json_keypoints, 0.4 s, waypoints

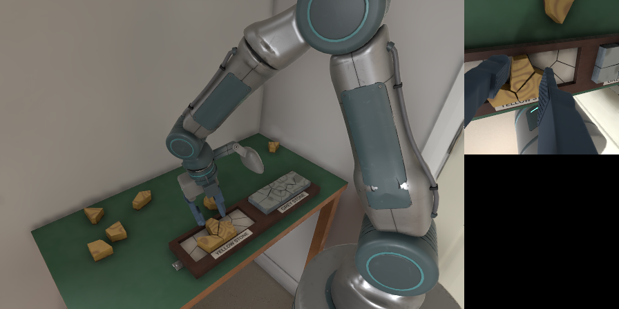R 419 -21 72, -18 -24 -95, -55 -78 30, 42. Base. Camera 98 477 643, 42 -72 -55, -84 -53 5
{"arm": {"points": [440.9, 8.6, 185.9, 436.5, 3.4, 62.1, 402.3, -45.0, 81.0]}, "base": [0.0, 0.0, 0.000]}

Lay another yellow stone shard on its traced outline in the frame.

{"arm": {"points": [516.3, -83.9, 191.5, 525.7, -79.2, 67.6, 467.1, -105.6, 79.4]}, "base": [0.0, 0.1, 0.000]}
